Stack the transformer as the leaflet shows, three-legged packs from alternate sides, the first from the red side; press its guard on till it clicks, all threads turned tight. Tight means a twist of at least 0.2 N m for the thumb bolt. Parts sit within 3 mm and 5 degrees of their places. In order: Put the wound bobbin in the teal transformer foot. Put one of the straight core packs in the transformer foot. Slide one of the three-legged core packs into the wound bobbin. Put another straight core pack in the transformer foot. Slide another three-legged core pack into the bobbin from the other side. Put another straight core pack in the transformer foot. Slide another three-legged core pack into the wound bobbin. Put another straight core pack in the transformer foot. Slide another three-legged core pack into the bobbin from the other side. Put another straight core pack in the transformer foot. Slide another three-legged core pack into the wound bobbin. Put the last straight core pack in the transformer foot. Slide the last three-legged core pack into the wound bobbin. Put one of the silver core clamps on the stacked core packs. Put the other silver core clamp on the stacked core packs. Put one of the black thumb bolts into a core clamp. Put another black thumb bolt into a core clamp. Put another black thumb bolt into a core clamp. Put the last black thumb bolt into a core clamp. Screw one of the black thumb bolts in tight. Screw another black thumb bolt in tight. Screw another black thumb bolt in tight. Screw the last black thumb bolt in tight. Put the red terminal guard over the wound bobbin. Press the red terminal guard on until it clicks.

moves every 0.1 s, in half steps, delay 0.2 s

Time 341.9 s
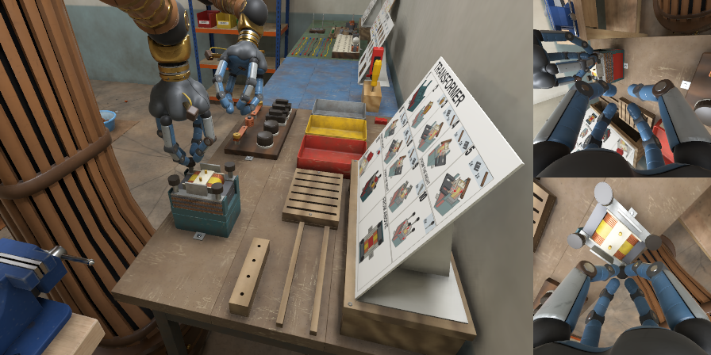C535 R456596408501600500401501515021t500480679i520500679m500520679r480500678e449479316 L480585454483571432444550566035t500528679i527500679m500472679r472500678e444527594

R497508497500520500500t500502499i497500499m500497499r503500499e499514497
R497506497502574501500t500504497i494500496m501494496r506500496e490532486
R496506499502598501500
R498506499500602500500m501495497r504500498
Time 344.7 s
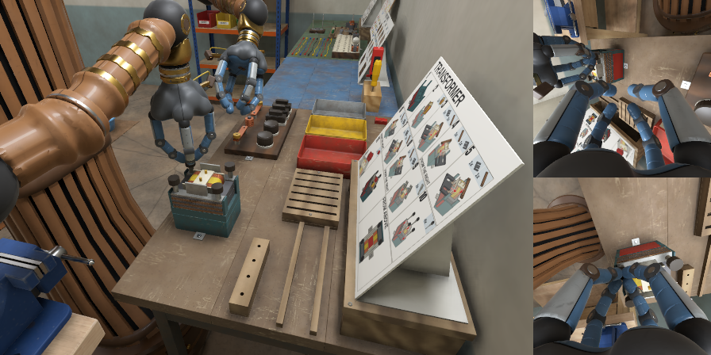C535 R456597408500600500527500404007t500488676i514499676m501514677r485501677e420550313 L480585454483571432444550566035t500528679i527500679m500472679r472500678e444527594

R496504501500504500500e503496499
R496498501500518500500t500502499i493501496m500492496r508499496e510484495
R496492501500518500500t500496502i501501500m500500499r500499500e516472491
R496492501501472498500t500493503i505501502m500506502r496500502e523454483
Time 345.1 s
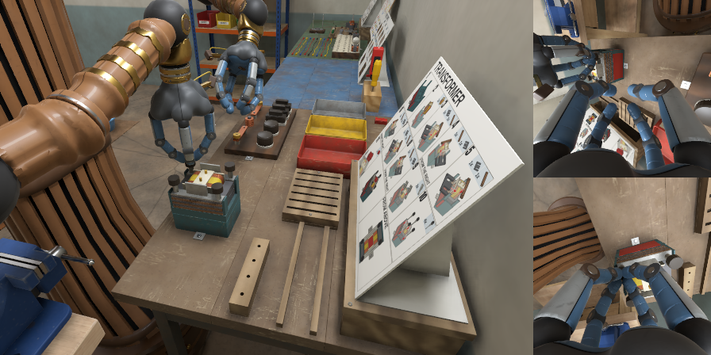C535 R456597408500600500525500403006t500488676i514499677m500514677r485501677e420549313 L480585454483571432444550566035t500528679i527500679m500472679r472500678e444527594

R497494501501422498500t500493503i506501503m499506502r494500503e531438479
R498498499500400500500i505500502r495500502
R499498497501398503500e529434483
R497498497501400503500t500499500i501500500m500501500
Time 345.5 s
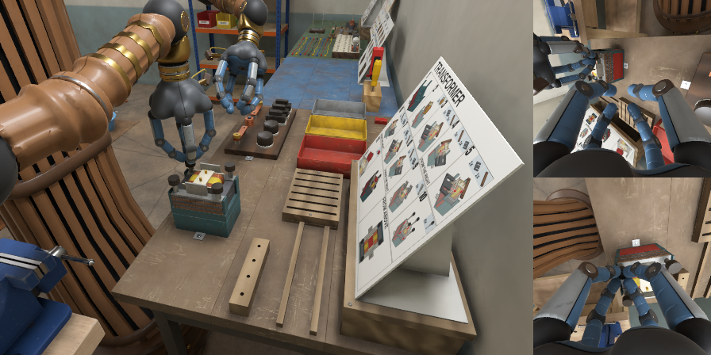C535 R456596408501600499546499411016t500482679i517500678m500518678r482500678e426539310 L480585454483571432444550566035t500528679i527500679m500472679r472500678e444527594

R499498497500402500500e525440490
R498498499500406500500
R496498499502412501500
R496500499502416501500e508470494
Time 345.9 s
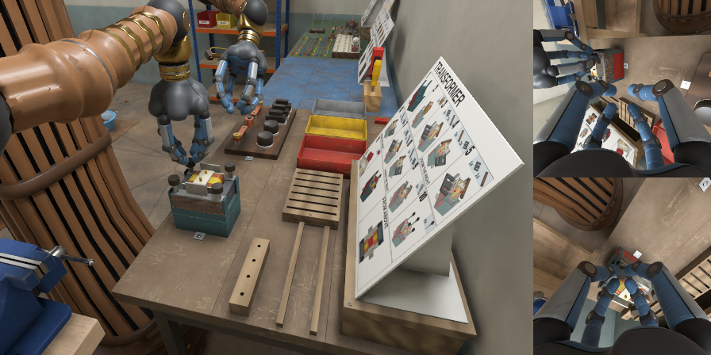C535 R456596408500600499595500469020t500480679i520500679m500520679r480500679e432525307 L480585454483571432444550566035t500528679i527500679m500472679r472500678e444527594

R496500499500410500500
R499498497500404500500
R499498497500402500500
R498500499500402500500
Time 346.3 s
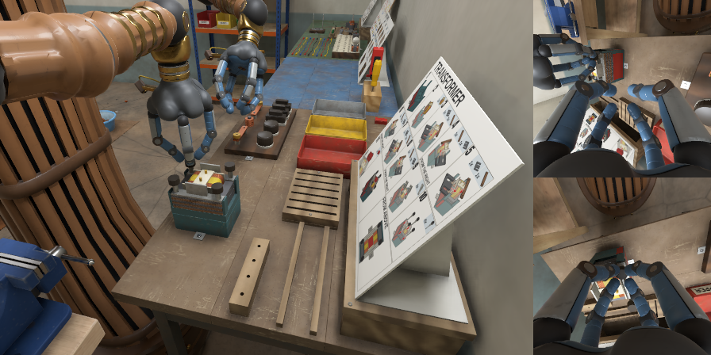C535 R455596408500600500589500545020t500480679i520500679m500520679r480500679e437514307 L480585454483571432444550566035t500528679i527500679m500472679r472500678e444527594

R496498499500402500500e519450507
R496498499499402502500
R498498499499402502500e520448509
R498498499502404501500
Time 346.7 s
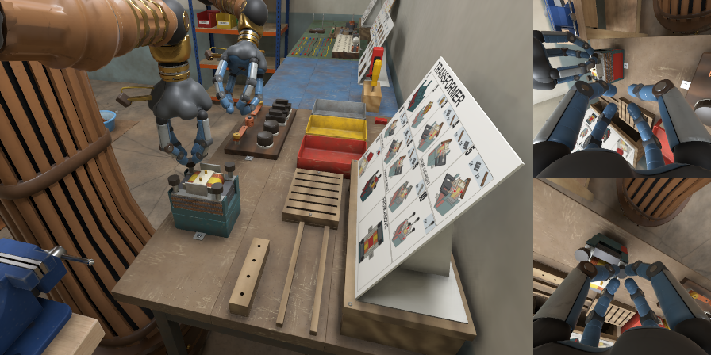C535 R456596408501600500542500591020t500480679i520500679m500520679r480500679e440506308 L480585454483571432444550566035t500528679i527500679m500472679r472500678e444527594

R496500499502402501500e514452509
R496500499500402500500
R499498497500402500500
R498498499500402500500e515456512
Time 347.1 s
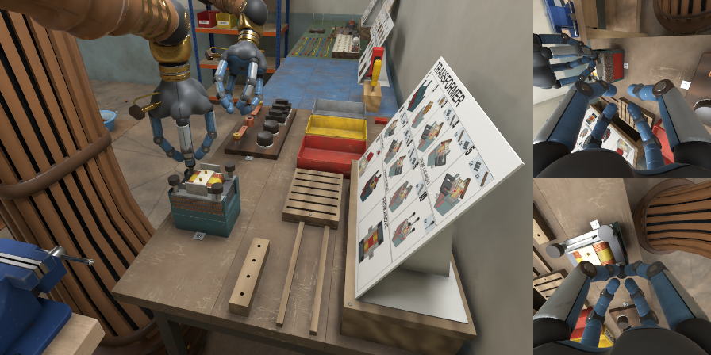C535 R456596408500600500468500595020t500480679i520500679m500520679r480500679e444495310 L480585454483571432444550566035t500528679i527500679m500472679r472500678e444527594

R496498499500402500500
R496498499500402500500e513456517
R498498499500404500500t500501500i499500500m500499500r501500500
R497504497500422500500t500505500i495500500m500495500r505500500
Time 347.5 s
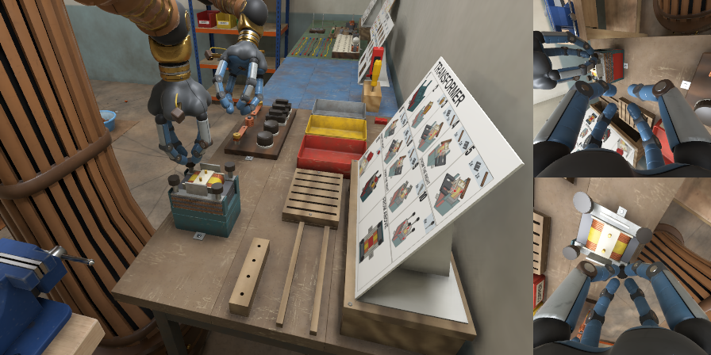C535 R456596408500600499408500538020t500480679i520500679m500520679r480500679e448482314 L480585454483571432444550566035t500528679i527500679m500472679r472500678e444527594

R497512497502448501500t500501499i498500499m500498499r502500499
R496512499502502501500t500509495i487500493m500487493r513500493e501510503
R496508499500562500500r511500494e496526492
R498506499501592498500t500505498i493501497m500494497r506500497
